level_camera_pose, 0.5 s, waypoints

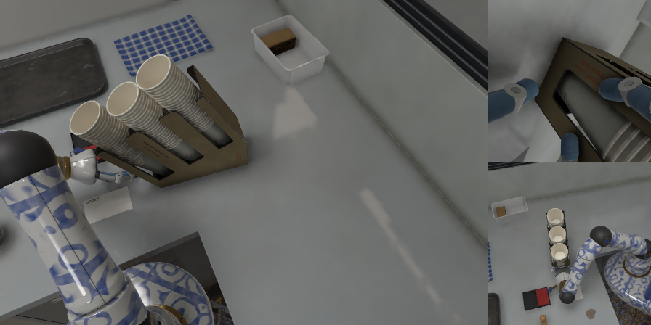R -333 762 452, 81 49 31, 50 -87 8, 63, tips 0 -40 146, 34 19 146, -35 20 146. Base. Camera 831, -2 86 52, 100 3 0
R417690363581549531550413508063t500500500i500500500m500500500 B500500500

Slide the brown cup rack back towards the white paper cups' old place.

R421690366582549528550413506067i501504501m499502500
